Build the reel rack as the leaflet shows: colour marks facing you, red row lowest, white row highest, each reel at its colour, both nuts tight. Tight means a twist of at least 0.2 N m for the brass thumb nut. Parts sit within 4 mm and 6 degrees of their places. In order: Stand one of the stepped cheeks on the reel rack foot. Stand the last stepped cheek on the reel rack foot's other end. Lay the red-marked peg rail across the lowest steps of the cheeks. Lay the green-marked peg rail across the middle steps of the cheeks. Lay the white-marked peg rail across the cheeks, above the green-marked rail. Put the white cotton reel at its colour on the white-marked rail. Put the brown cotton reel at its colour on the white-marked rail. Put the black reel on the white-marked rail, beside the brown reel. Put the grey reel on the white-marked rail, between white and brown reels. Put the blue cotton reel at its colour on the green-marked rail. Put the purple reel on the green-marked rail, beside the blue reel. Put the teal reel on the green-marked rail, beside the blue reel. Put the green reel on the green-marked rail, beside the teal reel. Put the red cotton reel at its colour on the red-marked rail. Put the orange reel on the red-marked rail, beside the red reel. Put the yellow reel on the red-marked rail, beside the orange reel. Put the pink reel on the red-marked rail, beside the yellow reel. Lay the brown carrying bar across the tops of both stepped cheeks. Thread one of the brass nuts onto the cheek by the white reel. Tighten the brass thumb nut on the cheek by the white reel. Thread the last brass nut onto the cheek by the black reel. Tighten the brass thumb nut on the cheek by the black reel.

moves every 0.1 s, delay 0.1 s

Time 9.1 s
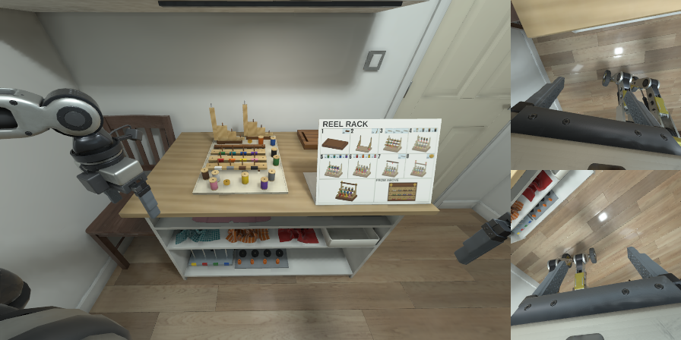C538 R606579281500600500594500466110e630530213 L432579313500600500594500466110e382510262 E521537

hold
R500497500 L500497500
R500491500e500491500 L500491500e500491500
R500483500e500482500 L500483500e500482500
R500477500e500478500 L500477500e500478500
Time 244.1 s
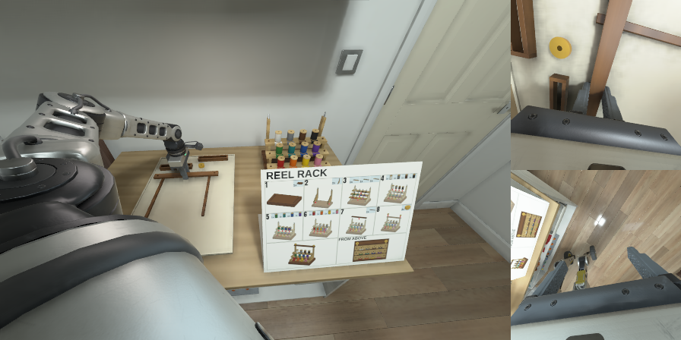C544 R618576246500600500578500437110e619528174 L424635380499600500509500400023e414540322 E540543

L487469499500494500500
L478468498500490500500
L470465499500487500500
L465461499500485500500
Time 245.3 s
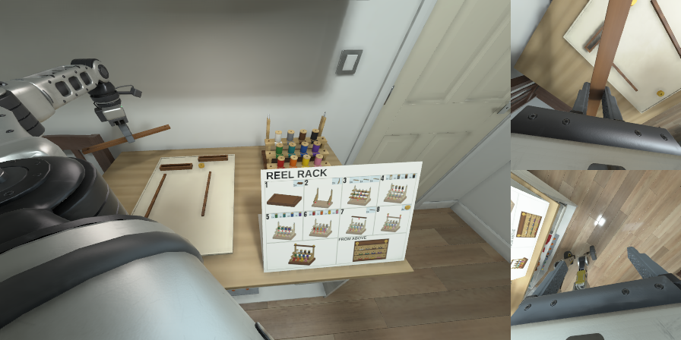C544 R618576246500600500578500437110e619528174 L385585378500600500563500422023e400532307 E540543

L472467500500487501500
L477474500500490501500
L485483500500493501500
L491490500500496501500
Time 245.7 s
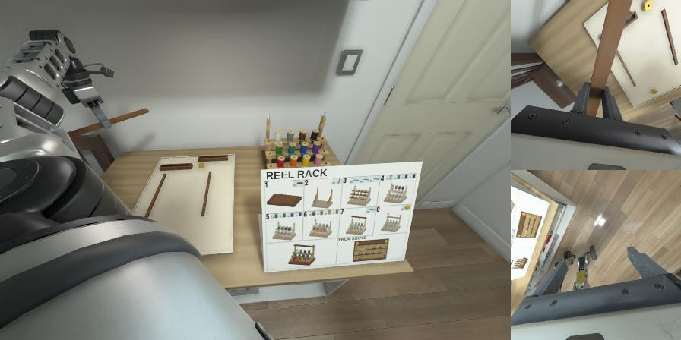C544 R618576246500600500578500437110e619528174 L373572377501600500576500435023e404531313 E540543

hold
L499499501
hold
hold
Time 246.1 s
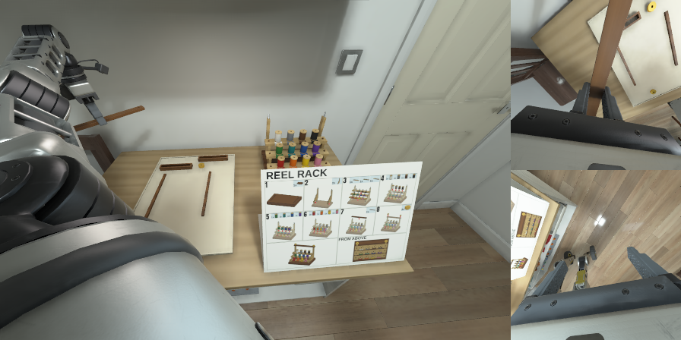C544 R618576246500600500578500437110e619528174 L371570377500600500577500436023e406530316 E540543

hold
hold
hold
L501499501
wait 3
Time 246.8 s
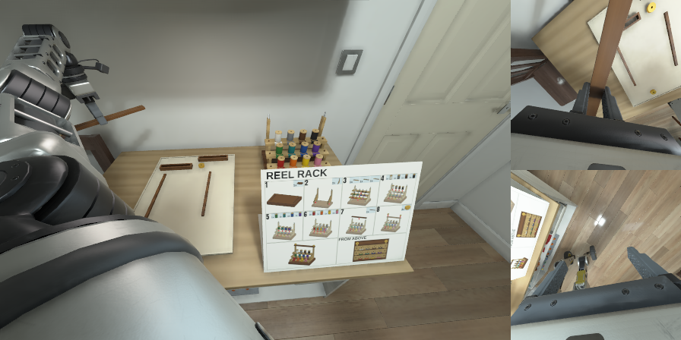C544 R618576246500600500578500437110e619528174 L372570378500600500577500436023e407530316 E540543

B500500497
B500500489
B500500478
R501500499 L501500500 B500500467
B500500456
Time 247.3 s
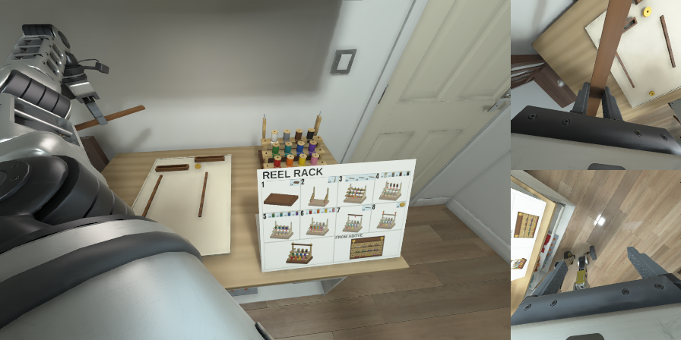C544 R618576246500600500578500437110e618528172 L372570378500600500577500436023e408530317 E540543

R500500499 L501500501 B500500447
B500500439
L502499501 B500500432
L501499500 B500500427
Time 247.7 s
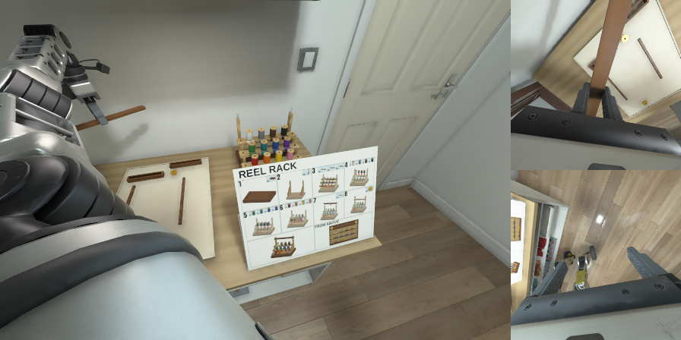C544 R618576246500600500578500437110e617528170 L372570378500600500577500436023e410530319 E540543

B500500424
R500500499 L500500500 B500500423
B500500423
B500500425
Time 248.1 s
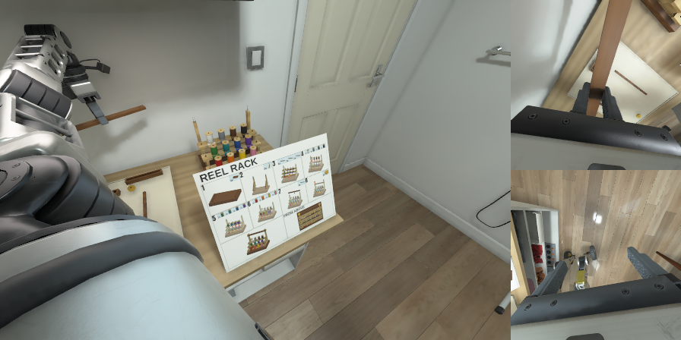C544 R618576245500600500578500437110e618528173 L372570378500600500577500436023e407530316 E540543

B500500429
B500500435
B500500442
R500500501 L499500499 B500500451
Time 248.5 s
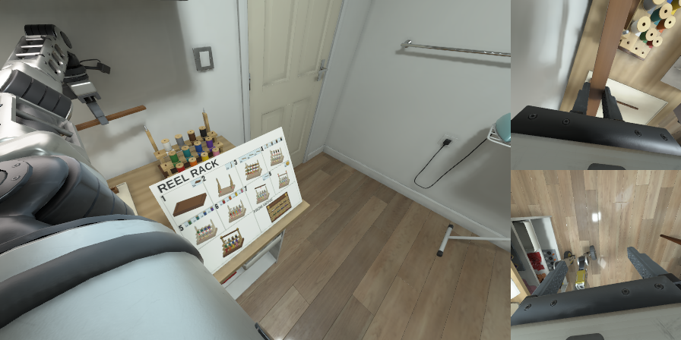C544 R618576245500600500578500437110e618528173 L372570378500600500577500436023e407530316 E540543

B500500461
B500500471
L499500500 B500500482
R500500501 L498500499 B502500493
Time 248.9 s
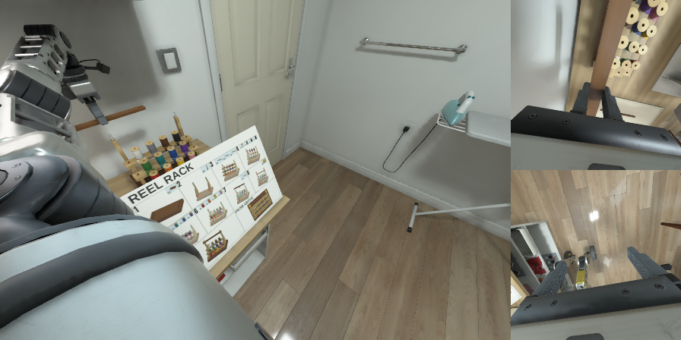C544 R618576246500600500578500437110e618528174 L372570378500600500577500436023e407530316 E540543

B511500500
B526500501
B540500499
B547500499
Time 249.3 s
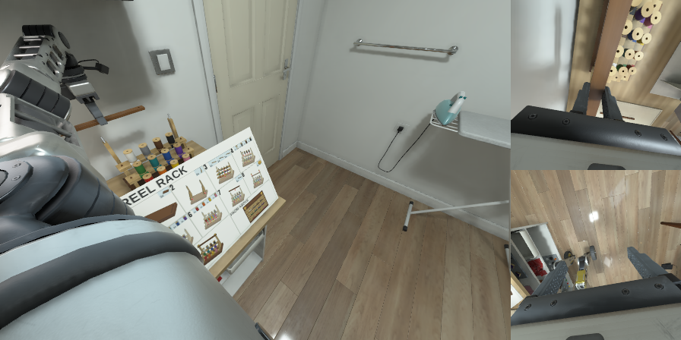C544 R618576246500600500578500437110e619528175 L372570378500600501577500436023e407531317 E540543

B545500499
B533500500
B516500500
hold
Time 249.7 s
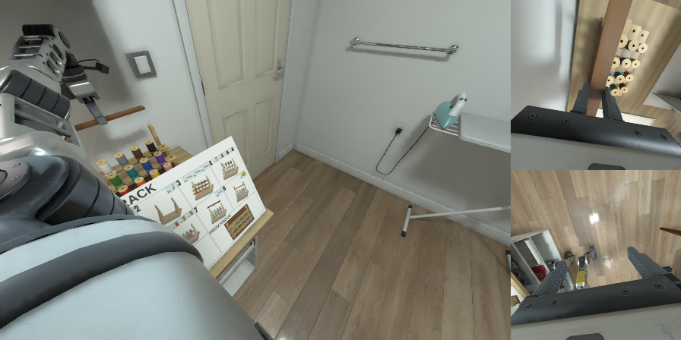C544 R618576246500600500578500437110e618528173 L372570377499600500577500436023e406530315 E540543

hold
hold
hold
hold
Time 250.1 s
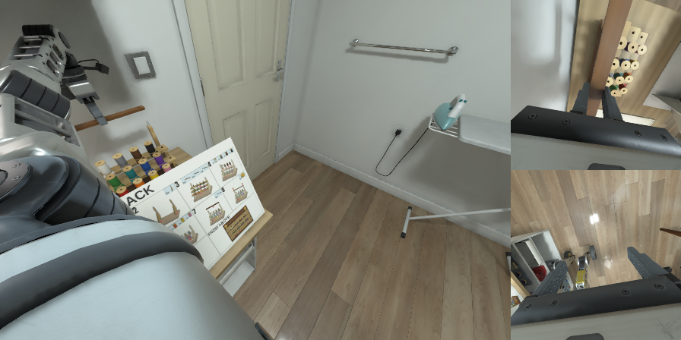C544 R618576246500600500578500437110e619528174 L372570378500600500577500436023e407530316 E540543

hold
E501500
E514498
E541496
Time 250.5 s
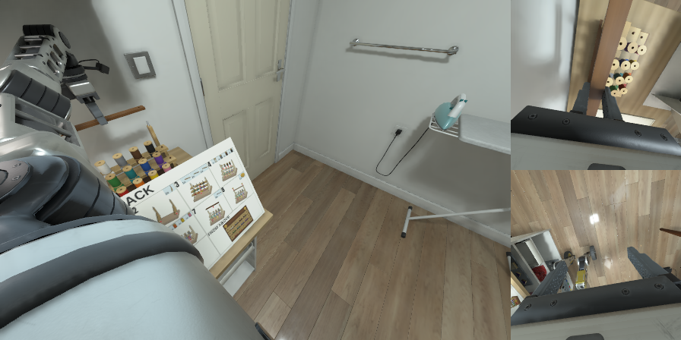C544 R618576245500600500578500437110e618528174 L372570378500600500577500436023e407530316 E540543

E574492
E602490
E615488
E610489
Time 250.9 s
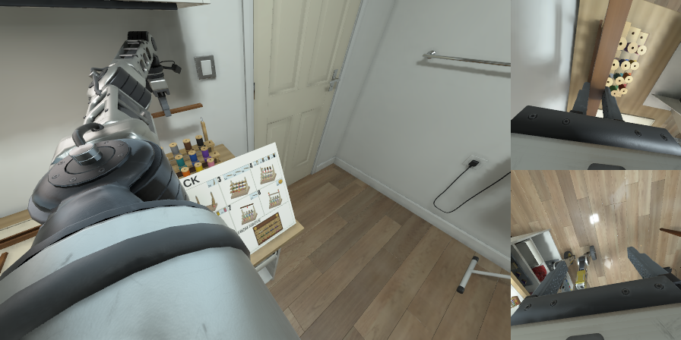C542 R618577208500600500554500416110e595529140 L426571411500600500553500415023e440531342 E559541

E587491
E553495
hold
hold
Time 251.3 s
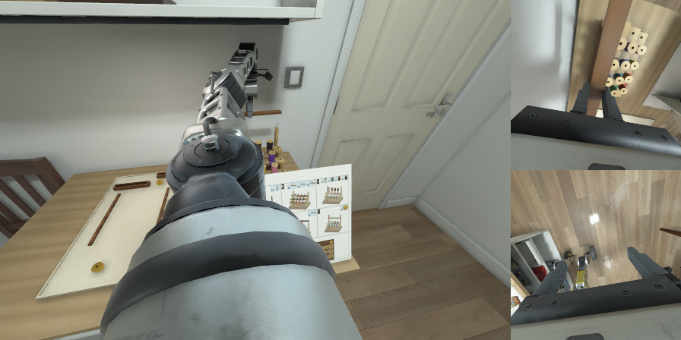C540 R604578168500600500521500402110e559530112 L495572426500600500520500402023e484532356 E579539

hold
hold
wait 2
L495496497
L488494494
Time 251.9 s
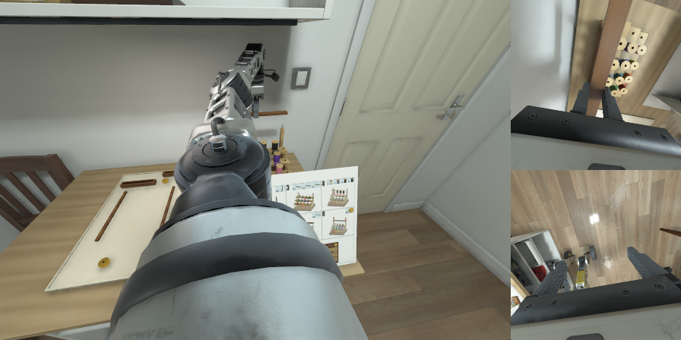C540 R602578167500600500519500402110e557530111 L499572426500600500518500402023e486532356 E580539

L476502489
L469514484
L468519482
L473517484
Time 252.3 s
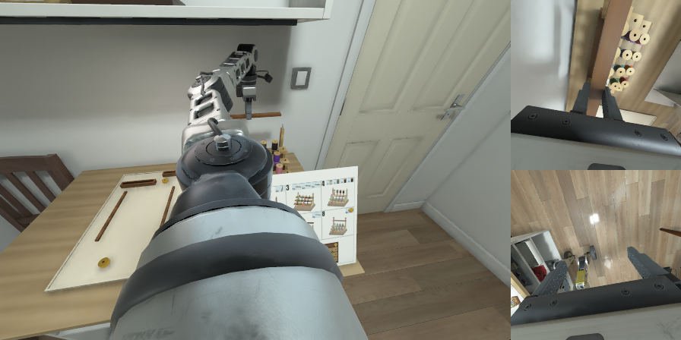C540 R602578167500600500519500402110e557530111 L488574420499600501518501402023e466534351 E580539

L483513490
L491509494499500500500
L497505498
hold
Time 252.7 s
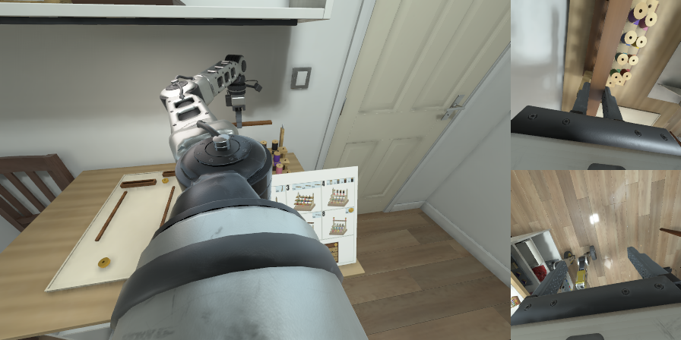C540 R602578167500600500519500402110e557530111 L482579416500600500518500402023e460534348 E580539

L500500500
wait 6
L498499500
hold
hold
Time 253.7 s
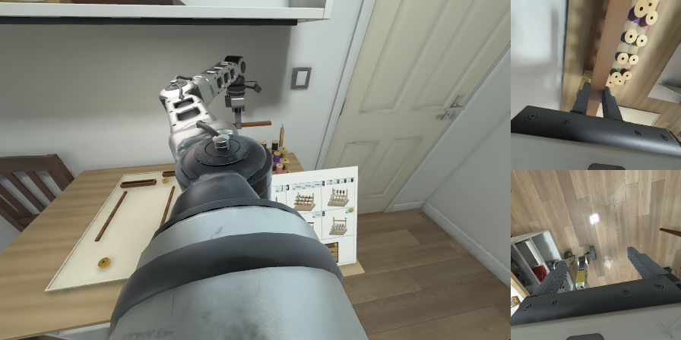C540 R602578167500600500519500402110e557530111 L481580416500600500518500402023e459535348 E580539

hold
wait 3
L511500505
L523501511
L531502515
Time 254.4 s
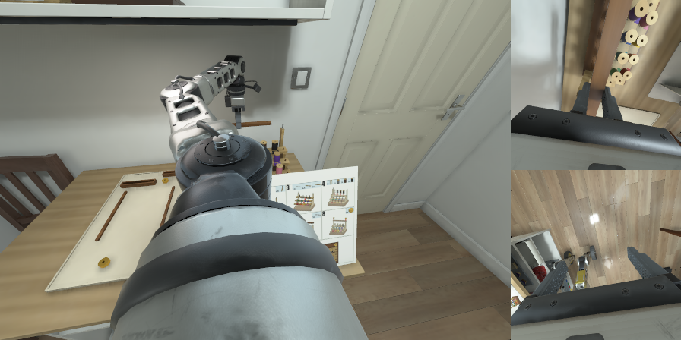C540 R603578167500600500519500402110e557530111 L484580418500600500518500402023e464534351 E580539

L532501516
L527501514
L521501511
L514502507501500501500
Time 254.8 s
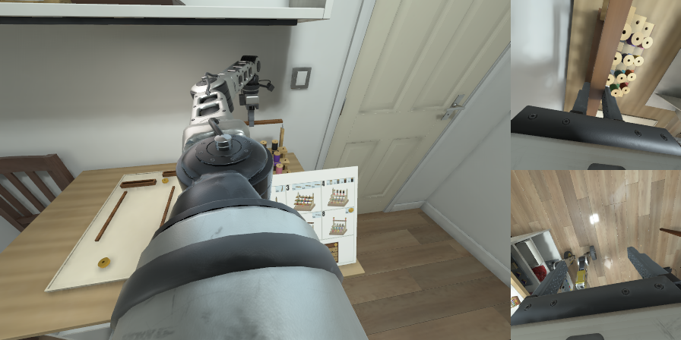C540 R602578167500600500519500402110e557530111 L495580424500600499518499402023e476534355 E580539

L509503504
L504505502
L501507501
L500508500
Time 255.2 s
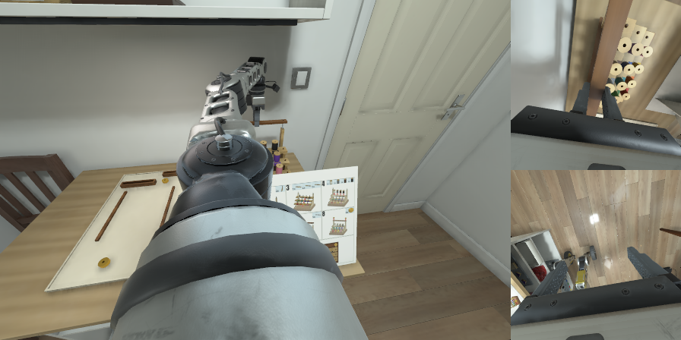C540 R602578167500600500519500402110e557530111 L500582426499600500518500402023e483534356 E580539

L499510500
L500513500
L500514500
L500509500
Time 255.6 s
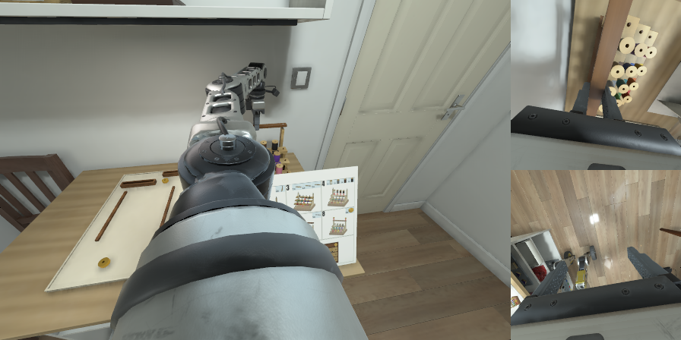C540 R602578167500600500519500402110e557530111 L500586426499600500518500402023e482534356 E580539

hold
hold
hold
L500502500500500500515
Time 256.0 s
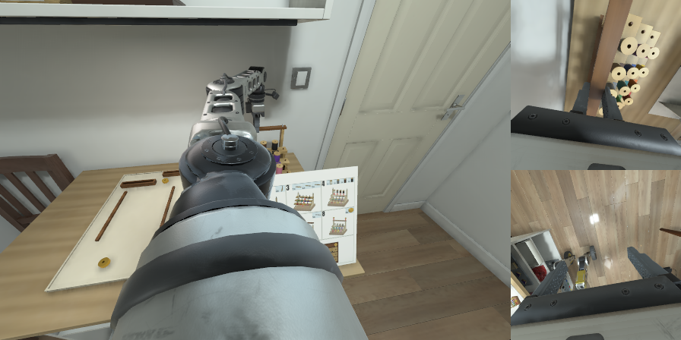C540 R602578167500600500519500402110e557530111 L500589426499600500518500402023e482534356 E580539

hold
hold
L500499500
L500492500500500500506
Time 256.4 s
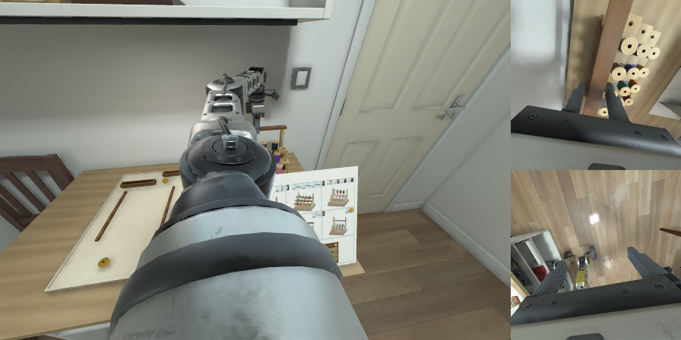C540 R602578167500600500519500402110e557530111 L500589426499600500518500402038e482534356 E580539

L500479500
L499472498499498500500
L496472495499494500500
L492481492500489500500
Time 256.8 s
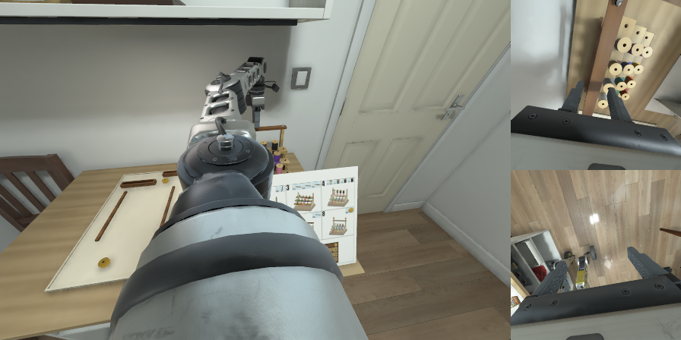C540 R602578167500600500519500402110e557530111 L499580425499600500520500402044e483534356 E580539

L487493489501485500500
Re501500500 L485501486500483500500e469505493
L485504485499482500500
L486504486499482500500
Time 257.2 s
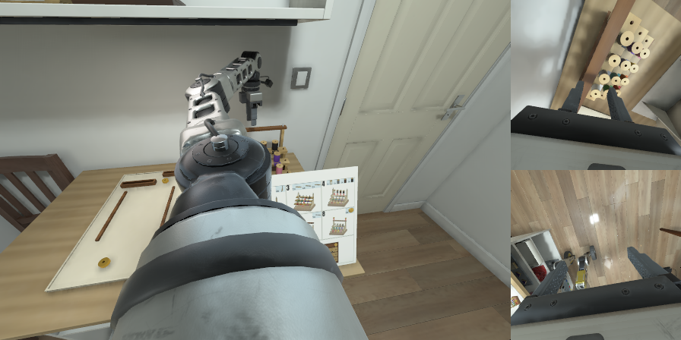C540 R602578167500600500519500402110e557530111 L493578419499600500545500411044e469535353 E580539

L485504486500482500500
L485504486500481500500
L485504486500481500500
L486504486500482499500
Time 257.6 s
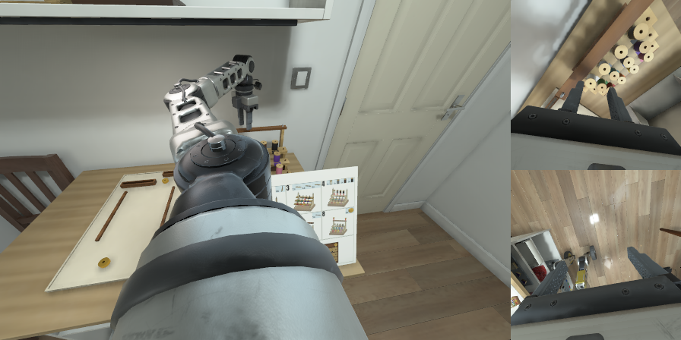C540 R602578167500600500519500402110e557530111 L488579414499600500566501425044e461536349 E580539

L486504486499482499500
L485504486499481500500
L485504486500481500500
L485504486500482500500
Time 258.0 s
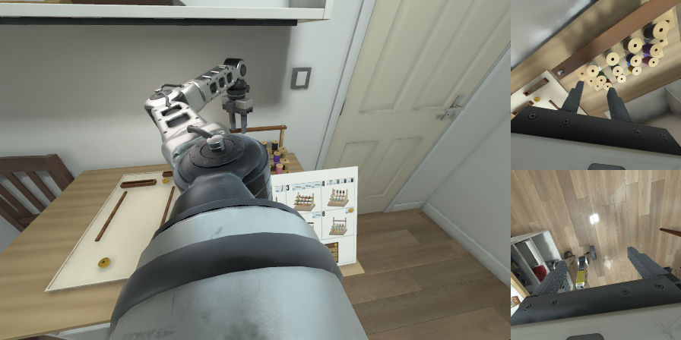C540 R602578167500600500519500402110e557530111 L481581408500600500584500446044e452538344 E580539

L485503486500482500500
L486504486500481500500
L486504486499481500500
L486506486499482500500e485499486
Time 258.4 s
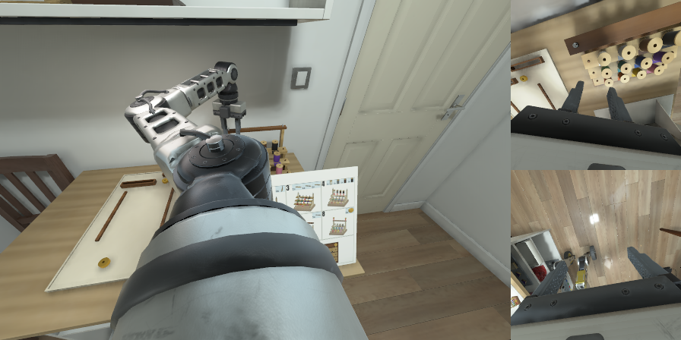C540 R602578167500600500519500402110e557530111 L475583401500600500596500472044e445540338 E580539

L486510486500483500500e485498486
L488517489500485500500
L492525493500490499500
L496525497500495500500
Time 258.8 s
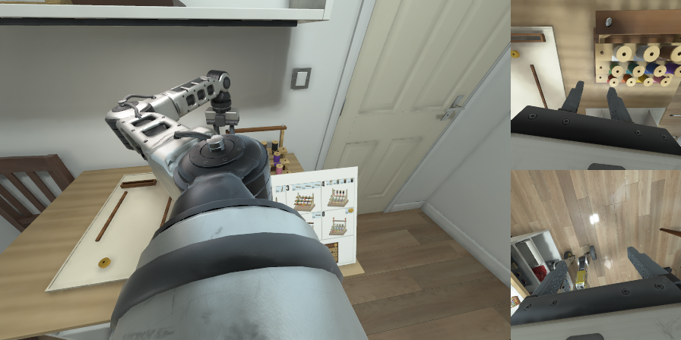C540 R602578167500600500519500402110e557530111 L470589396500600500600500496044e439540332 E580539

L498518499
L500510499
hold
hold
